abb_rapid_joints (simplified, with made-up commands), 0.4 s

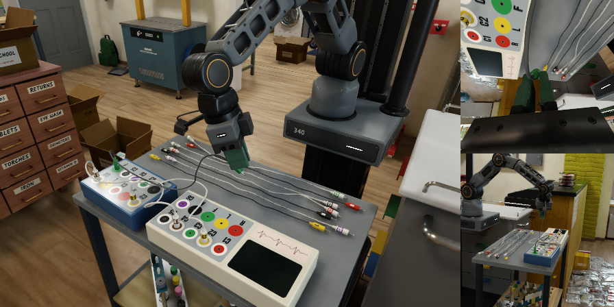R joints 7 40 81 16 72 48, 561 -16 1023, -16 28 -95, -88 -48 1, 11. Torso joints 558. Base. Camera 1004 283 1372, -69 -50 -53, -59 81 1
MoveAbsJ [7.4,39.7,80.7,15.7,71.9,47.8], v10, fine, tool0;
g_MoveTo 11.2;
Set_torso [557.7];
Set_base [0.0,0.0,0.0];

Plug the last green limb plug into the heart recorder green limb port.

MoveAbsJ [3.9,38.6,76.3,2.3,67.4,49.4], v150, fine, tool0;
g_MoveTo 7.3;
